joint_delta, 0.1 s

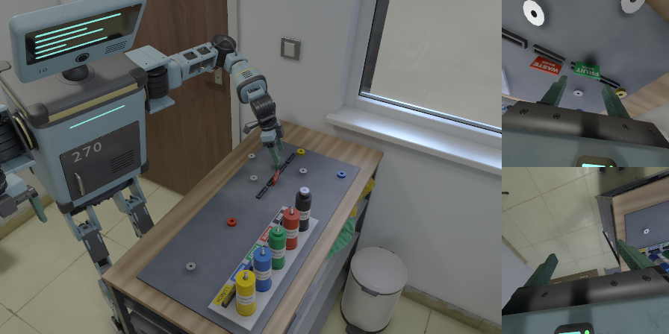R joints 126 68 -80 117 -72 108 -136, 374 -333 359, 10 1 -100, -17 99 -1, 110. L joints 101 100 -105 118 65 -61 56, 342 552 81, 28 16 -95, -50 87 0, 66. Torso joints 488. Base. Camera 1141 -373 1025, -55 54 -64, 70 72 0

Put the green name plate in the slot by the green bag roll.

R499500499500500499500500 L496499497498496505503500 B500500500
